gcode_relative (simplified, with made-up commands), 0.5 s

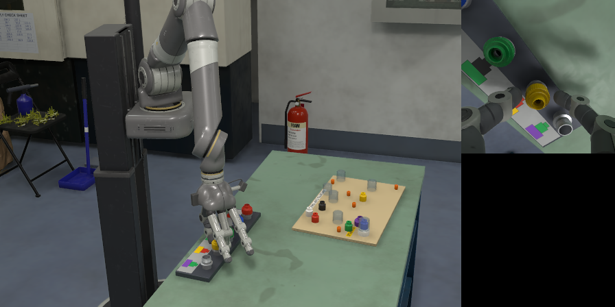R 301 -441 873, 4 -7 -100, 59 -80 8, 42, tips 0 -34 176, 30 125 157, 0 31 178, -30 117 163. Base. Camera 561 -1900 1718, -14 92 -37, 99 13 -3

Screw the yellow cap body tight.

G91 G1 X0.4 Y0.0 Z-0.1 A0.0 B-0.1 C59.6 S42.3
M100 (ring) 0.0 1.8 -1.3
